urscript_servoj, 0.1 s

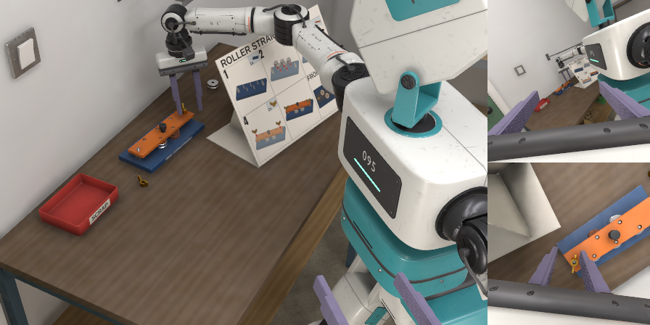R joints 74 91 -78 61 -83 93 -114, 300 -686 74, -7 12 -99, 99 -10 -8, 46. L joints -1 56 32 114 -29 91 -65, 289 242 347, -8 -99 -7, -97 9 -23, 128. Torso joints 327. Base. Camera 702 837 1157, -27 -73 -63, -94 34 0
servoj([1.2857, 1.5857, -1.3679, 1.0682, -1.4534, 1.6171, -1.9829]) # right
rq_move(164) # right
servoj([-0.0177, 0.9837, 0.5527, 1.9960, -0.5008, 1.5949, -1.1413]) # left
rq_move(0) # left
set_torso([0.327])
set_base([0.000, 0.000, 0.0000])

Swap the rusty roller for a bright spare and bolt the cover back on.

servoj([1.2586, 1.6961, -1.3853, 1.2380, -1.4245, 1.5663, -1.8112]) # right
servoj([-0.0157, 0.9851, 0.5488, 1.9951, -0.5011, 1.5935, -1.1421]) # left
set_base([0.000, 0.000, 0.0001])
